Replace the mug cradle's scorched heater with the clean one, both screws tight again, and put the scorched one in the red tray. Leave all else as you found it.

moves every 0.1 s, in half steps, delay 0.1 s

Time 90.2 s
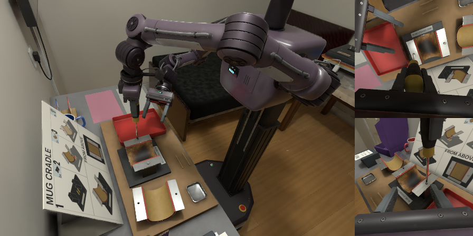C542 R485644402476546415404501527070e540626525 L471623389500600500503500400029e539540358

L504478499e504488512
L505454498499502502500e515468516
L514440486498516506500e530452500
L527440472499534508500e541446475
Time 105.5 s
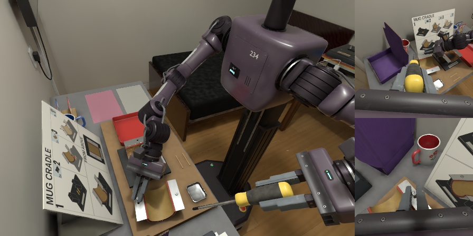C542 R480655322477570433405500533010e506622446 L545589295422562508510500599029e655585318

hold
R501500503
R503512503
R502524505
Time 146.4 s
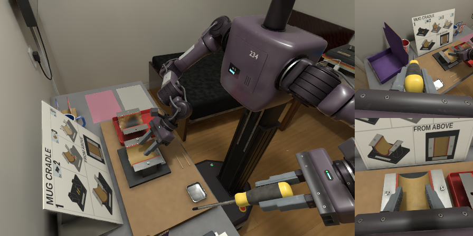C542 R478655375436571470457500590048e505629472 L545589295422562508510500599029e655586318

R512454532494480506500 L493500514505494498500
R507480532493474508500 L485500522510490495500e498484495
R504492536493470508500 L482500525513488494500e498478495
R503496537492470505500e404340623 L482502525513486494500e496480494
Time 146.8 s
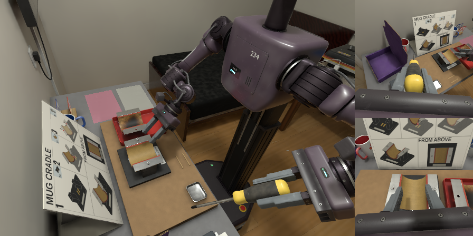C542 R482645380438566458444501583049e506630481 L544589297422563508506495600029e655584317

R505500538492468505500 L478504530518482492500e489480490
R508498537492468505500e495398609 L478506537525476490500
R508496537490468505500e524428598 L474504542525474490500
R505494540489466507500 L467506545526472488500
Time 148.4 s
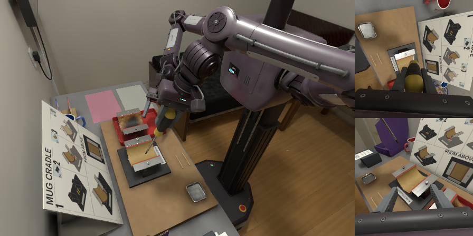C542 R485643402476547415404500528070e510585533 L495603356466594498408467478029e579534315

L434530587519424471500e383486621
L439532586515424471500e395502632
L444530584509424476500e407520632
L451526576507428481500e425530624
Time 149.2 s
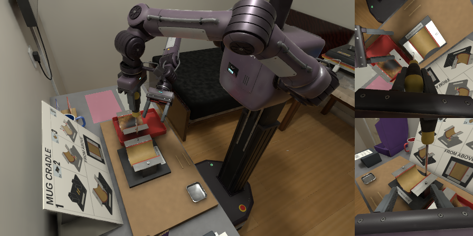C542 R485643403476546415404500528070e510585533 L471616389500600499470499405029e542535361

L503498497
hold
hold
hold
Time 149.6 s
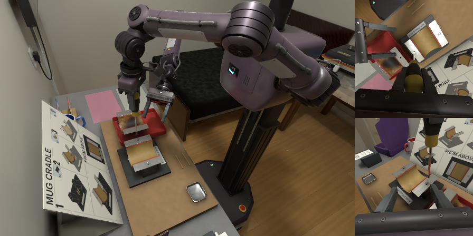C542 R485643402476547415404500528070e510585533 L470616390500600500473500404029e541536361

R503500499 L506498496
R503500497 L505498493
hold
hold
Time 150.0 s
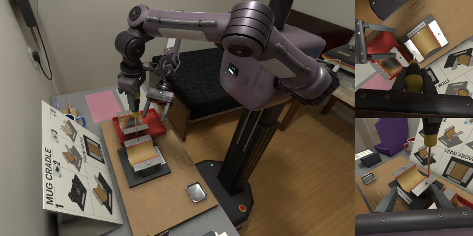C542 R485643402476547415404500528070e510585532 L470616390499600500473500404029e541536361

hold
L505506498501520498500
L505512498501542498500
L505512498500548500500
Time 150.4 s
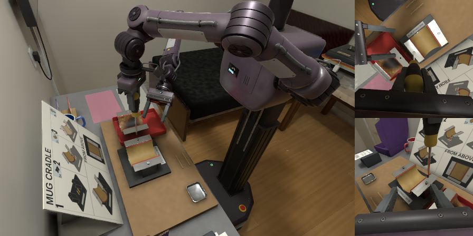C542 R485643402476546415404500528070e510585532 L471617389500600500467500406029e541536361

L506512496500548500500
L505512498500548500500
L504512499499546502500
L504514499499528502500
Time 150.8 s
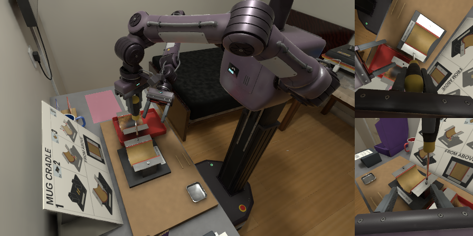C542 R485644402476547415404500528070e510585532 L471620389501600500434500425029e542535361

L503514499502516501500
L503510499502550501500e502492513
L503502499500592500500e507482522
L504502499500612500500e503492516
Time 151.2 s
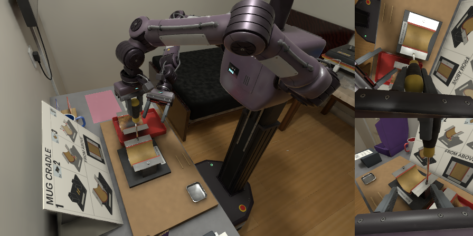C542 R485643402476547415404500528070e510585532 L471623389500600500415500447029e542534362

L504502499500616500500e498500510
L504502499500616500500e496506505
L504502499500616500500e494506504
L504502499500614500500e495506502
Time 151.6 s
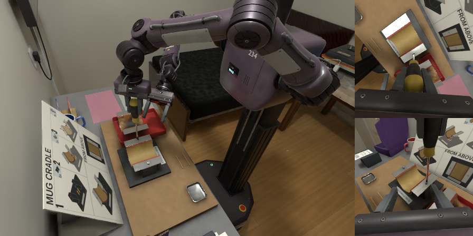C542 R485644402476547415404500528070e510585532 L470623389500600500405500531029e543532363

L504502499500614500500e496506505
L503502499500616500500e497506503
L503502499500616500500e495508502
L504502499500616500500e495506502
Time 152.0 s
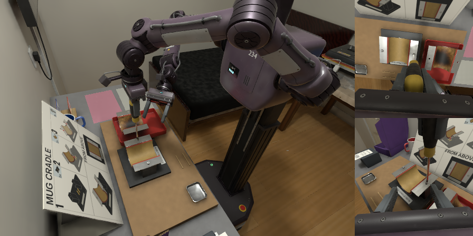C542 R485644402476547415404500528070e510585532 L470623389500600500464500593029e543532364

L504502499502616501500e497504503
L505502498502614501500e495504502
L504502499500616500500e495506502
R503498499 L504502499500616500500e496504505
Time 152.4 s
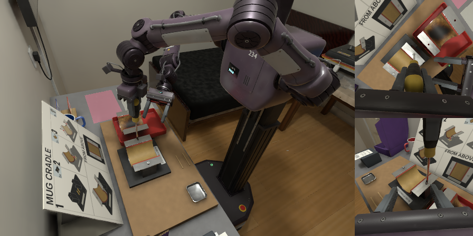C542 R485643402476547415404500528070e510585532 L471623389500600500550500587029e543532363

L503502499500614500500e496504505
L503502497500614500500e495508502
L503502497500608500500e497506503
L503494497500566500500
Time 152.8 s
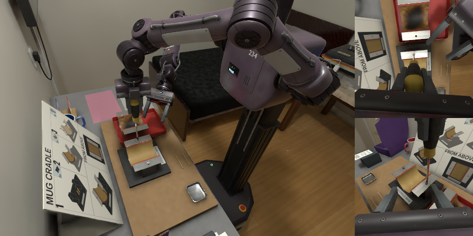C542 R485643402476546415404500528070e510585532 L471623389500600500599500516029e543532364

L503488499500514500500e495504502
L504488499500454500500
L504494499500406500500
L505498498500388500500
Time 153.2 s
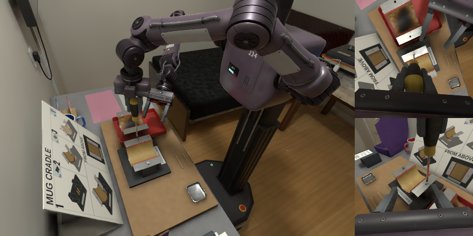C542 R485643402476547415404500528070e510585532 L471621389500600500600500502029e543533363

L503498499500386500500
L503498499500384500500
L504498499500386500500e491516501
L505498498500386500500e498504506
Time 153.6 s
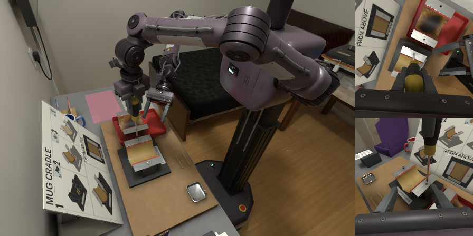C542 R485643402476547415404500528070e510585532 L470621389500600500562500579029e540538359

L504498499500386500500e499500508
L504498499500384500500e497502508
L504498499500384500500e496504505
L504500499500384500500e496506505
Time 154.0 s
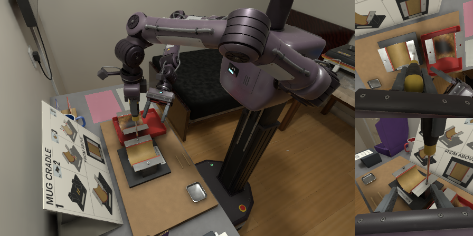C542 R485643402476546415404500528070e510585532 L470621389500600500478500598029e540538359

L505500498500386500500e495504507
L504498499498384499500e497504508
L504496499500384500500e497500508
L504498499500386500500e498502506
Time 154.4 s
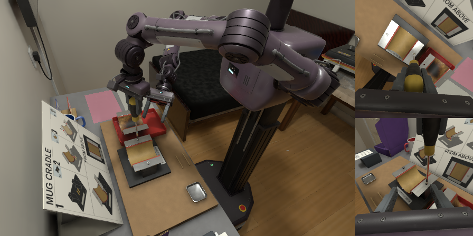C542 R485643402476546415404500528070e510585532 L470621389500600500410500544029e540539359

L505498498500384500500e495504507
L504500499500384500500e495504507
L504498499500386500500e496504505
L504498499500384500500e496506505
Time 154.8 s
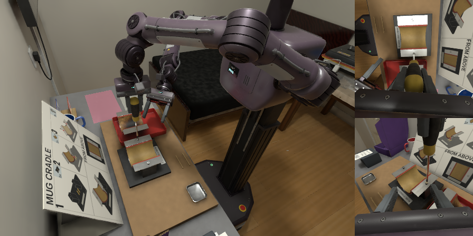C542 R485643402476547415404500528070e510585532 L471621389500600500409500458029e540538359

L503500497500384500500e496506505
L503506497500384500500e495510502
L504512499500392500500e491516501
L504508499500434500500e493514502
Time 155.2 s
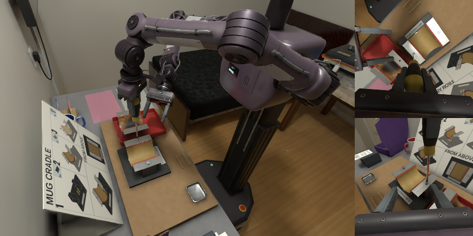C542 R485643402476547415404500528070e510585532 L471622389500600500476500403029e540539359

hold
hold
L504502499500500500500
hold
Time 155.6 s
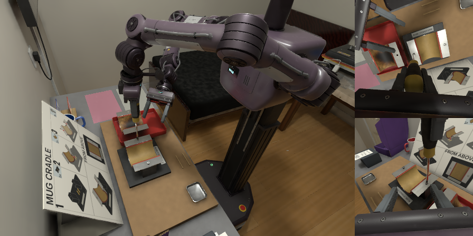C542 R485643402476546415404500528070e510585532 L471623389500600500505500400029e539540358

hold
L504502499500552500500
L504502499500602500500
L504502499500616500500e510476519
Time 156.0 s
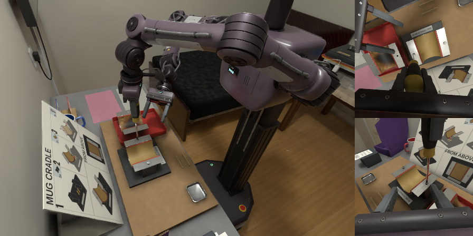C542 R485643402476547415404500528070e510585532 L471623389500600500490500400029e539540359

L504502499500618500500
L504502499500618500500
L504502499500618500500
L504502499500616500500e503492514
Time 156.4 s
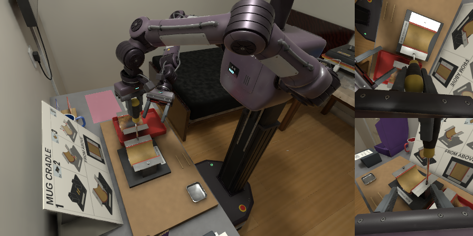C542 R485643402476546415404500528070e510585532 L471623389500600500417500445029e542534362

L504502499500616500500e498502506
L504502499500618500500e496504505
L503502499502616501500e497504503
L503502499503616499500e495508502
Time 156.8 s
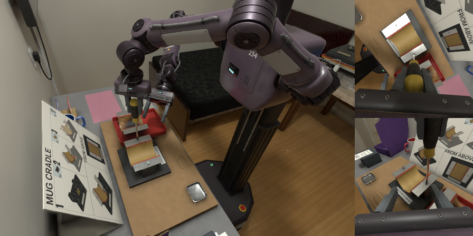C542 R485643402476546415404500528070e510585532 L471623389500600499405500531029e543532363

L504502499500616500500e495506502
L504502499500616500500e497504501
L504502499502616501500e497504503
L504502499503618499500e497506503
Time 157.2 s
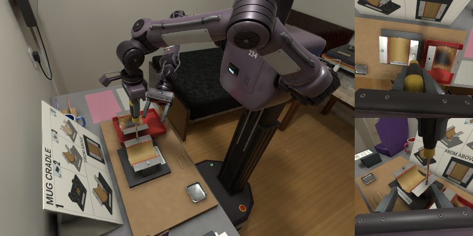C542 R485643402476546415404500528070e510585532 L470623389500600499464501593029e543532364

L504502499500616500500e495506502
L504502499500616500500e495506502
L505502498503616499500e496506501
L503502497503616499500e497506503
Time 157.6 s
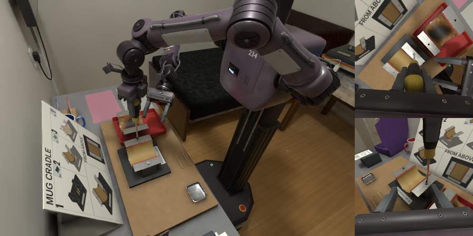C542 R485643402476546415404500528070e510585532 L471623389500600499550501587029e543532364

L504502499500618500500e495506502
L504502499500616500500e494506504
L504502499500608500500e495506502
L503494497501568498500
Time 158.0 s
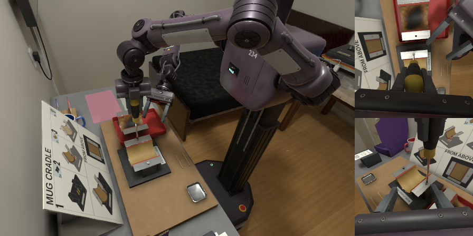C542 R485643402476546415404500528070e510585532 L471623389500600500599500516029e543532364

L503488497501516498500
L505488498500454500500
L504494499499406502500
L503498499500388500500
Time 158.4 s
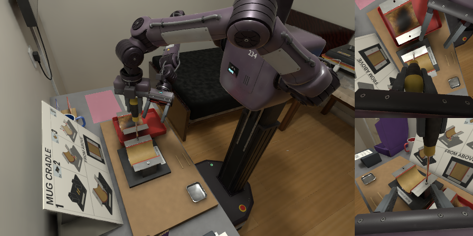C542 R485643402476547415404500528070e510585532 L471622389501600500600499502029e543532363

L503498499500386500500
L504498499500384500500
L504498499500386500500e491520497
L504498499500384500500e495510502
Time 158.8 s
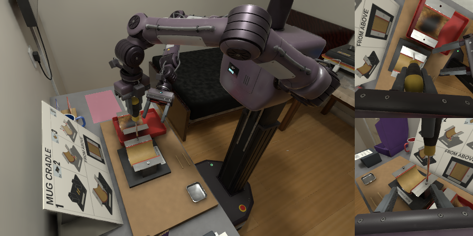C542 R485643402476547415404500528070e510585532 L471621389501600500562500578029e540538360

L504498499500384500500e496506505
L504498499497386501500e495506507
L504498499498386499500e497504508
L503498499500384500500e498502506
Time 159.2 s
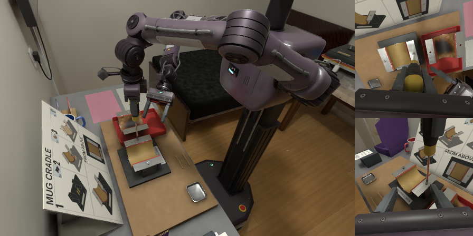C542 R485643402476547415404500528070e510585532 L471621389500600500478500598029e540539359

L503498497500384500500e501500504
L505498498500384500500e498502506
L505498498500384500500e498502506
L504500499500384500500e498502506
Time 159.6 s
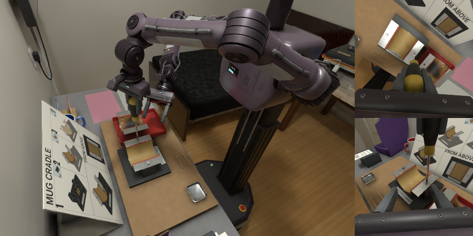C542 R485643402476547415404500528070e510585532 L471621389500600500410500544029e540539359

L504498499500386500500e495504507
L504498499500384500500e495504507
L504498499500384500500e496504505
L504498499500386500500e495504507
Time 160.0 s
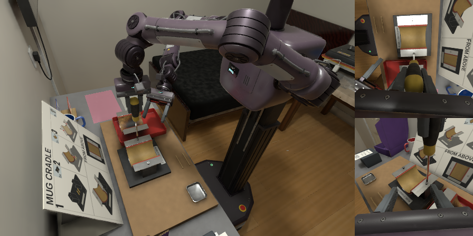C542 R485643402476546415404500528070e510585532 L471621389500600500409500458029e540539359

L504500499500386500500e497504508
L504506499500384500500e493514502
L504512499500400500500e491514501
L503508497500482500500e499498508
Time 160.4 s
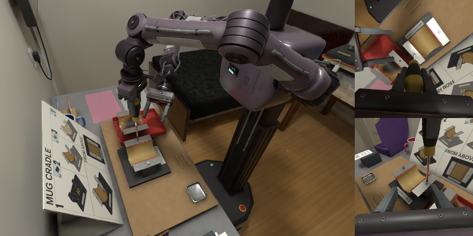C542 R485643402476547415404500528070e510585532 L471622389500600500475500403029e540540359

L504504499500570500500e504488512
L504502499500610500500
L504502499500618500500
L504502499500618500500
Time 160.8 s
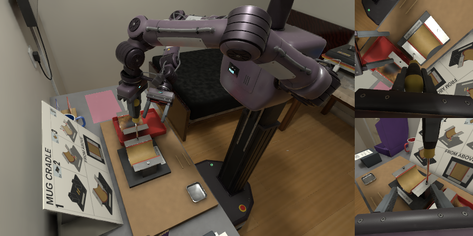C542 R485643402476547415404500528070e510585532 L471623389500600500449500414029e540537360

L504502499500618500500
L504502499500618500500
L504502499500618500500e501498509
L504502499500616500500e497508503
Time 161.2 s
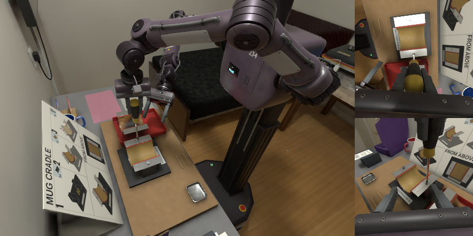C542 R485643402476547415404500528070e510585532 L471623389500600500401500487029e543532363

L503502499501616498500e495510502
L503502499503616499500e494508500
L504502499502616501500e497504501
L504502499502616501500e497504501
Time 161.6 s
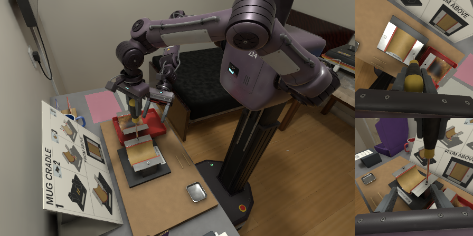C542 R485643402476546415404500528070e510585532 L470623389501600500427501569029e543532364

L504502499502616501500e497504503
L504502499500616500500e495506502
L504502499500618500500e494508500
L503502497503618499500e495506502
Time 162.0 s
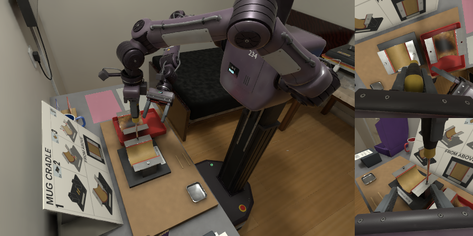C542 R485643402476547415404500528070e510585532 L471623389500600500507500600029e543532364

L503502497503616499500e497506503
L504502499500616500500e497506503
L504502499500616500500e495506502
L504502499500616500500e497504503
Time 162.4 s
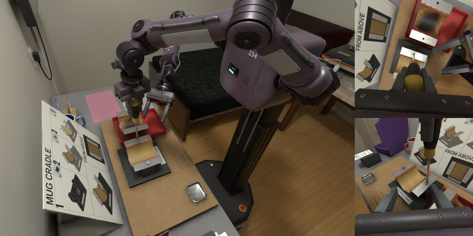C542 R485643402476547415404500528070e510585532 L471623389500600500583500556029e543532364

L504502499500608500500e497504503
L503494497501568498500
L503488497e497506501
L504488499
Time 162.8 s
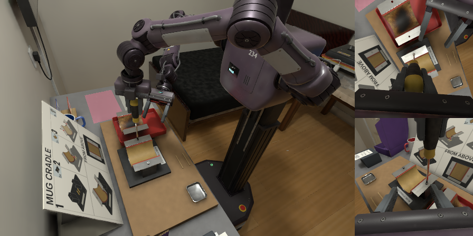C542 R485643402476547415404500528070e510585532 L471623389500600500599500487029e543532364

L504494499
hold
hold
L503498499501450503500
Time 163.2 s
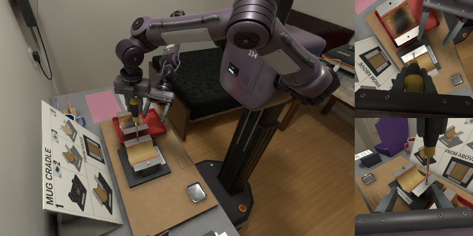C542 R485643402476547415404500528070e510585532 L471622389501600500599499486029e543532364

L503498499501400503500
L503498497500386500500
L503498497500386500500
L504498499500386500500
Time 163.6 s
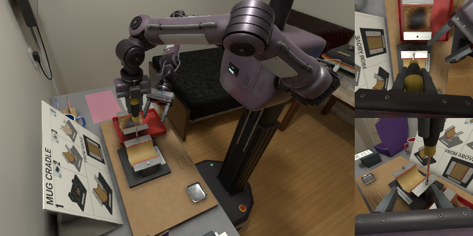C542 R485643402476547415404500528070e510585532 L470622389500600500590500544029e541536360

L504498499500386500500e493514502
L504500499500386500500e497504508
L504498499500384500500e497502508
L504498499500384500500e498502506
